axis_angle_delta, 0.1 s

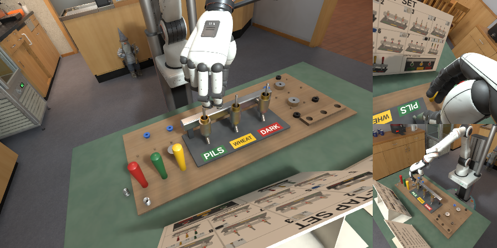R 670 -78 221, 0 0 -100, 67 -75 0, 25, tips 21 43 177, 33 90 178, 8 90 178, -14 57 93, -30 56 84. Base. Camera 1019 -262 518, -69 16 -70, 36 92 -14

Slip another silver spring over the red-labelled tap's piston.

position: 1.5 -4.7 -0.4; rotation: -0.43 -0.34 0.83 0.6; gripper: 2.5; thumb: 0.0 0.0 0.0; index: 0.0 0.0 0.0; middle: 0.0 0.0 0.0; ring: 0.0 0.0 0.0; little: 0.0 0.0 0.0
base: 0.0 0.0 0.0
